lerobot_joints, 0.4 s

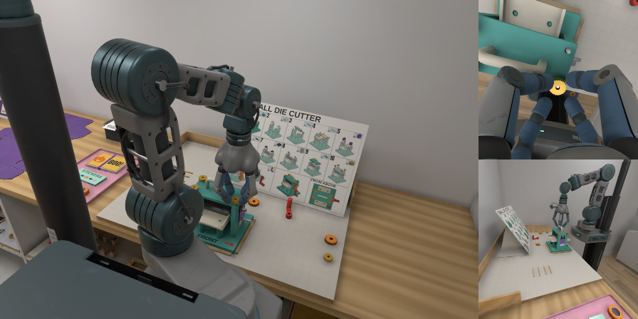R joints -64 78 -14 135 0 60 105, 362 88 181, 0 0 -100, -50 -87 0, 28, tips 0 -22 156, 27 0 158, 0 26 157, -26 0 157. Torso joints 580. Base. Camera -286 -153 711, 80 29 -52, 37 -93 5
{"j1.pos": -63.8, "j2.pos": 78.3, "j3.pos": -14.4, "j4.pos": 134.5, "j5.pos": 0.2, "j6.pos": 59.7, "j7.pos": 105.2, "grip.pos": 18, "thumb_x.pos": 0.0, "thumb_y.pos": -21.5, "thumb_z.pos": 156.1, "index_x.pos": 26.7, "index_y.pos": 0.0, "index_z.pos": 157.9, "middle_x.pos": 0.0, "middle_y.pos": 25.8, "middle_z.pos": 157.4, "ring_x.pos": -25.6, "ring_y.pos": 0.0, "ring_z.pos": 157.2, "t1.pos": 579.6, "forward.pos": 0.0, "left.pos": 0.0, "turn_left.pos": 0.0}

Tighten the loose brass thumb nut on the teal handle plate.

{"j1.pos": -68.1, "j2.pos": 83.2, "j3.pos": -11.5, "j4.pos": 132.3, "j5.pos": -0.1, "j6.pos": 59.0, "j7.pos": 78.4, "grip.pos": 19, "thumb_x.pos": 0.0, "thumb_y.pos": -24.6, "thumb_z.pos": 157.5, "index_x.pos": 25.7, "index_y.pos": 0.0, "index_z.pos": 157.6, "middle_x.pos": 0.0, "middle_y.pos": 25.6, "middle_z.pos": 157.4, "ring_x.pos": -25.7, "ring_y.pos": 0.0, "ring_z.pos": 157.4, "t1.pos": 580.2, "forward.pos": 0.0, "left.pos": 0.0, "turn_left.pos": 0.1}
